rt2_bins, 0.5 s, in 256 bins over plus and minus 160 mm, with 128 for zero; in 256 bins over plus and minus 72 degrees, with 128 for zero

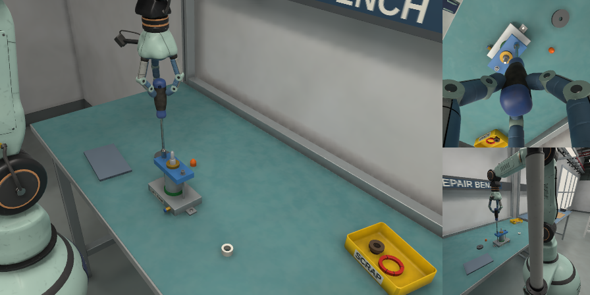R 364 41 1173, 0 0 -100, 99 11 0, 26, tips 0 -22 145, 18 10 145, -18 11 145. Base. Camera -123 -710 1591, 57 61 -55, 74 -67 3

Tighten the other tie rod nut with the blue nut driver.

0 128 128 129 129 128 26 235 128 128 128 128 128 128 128 128 128 128 128 128
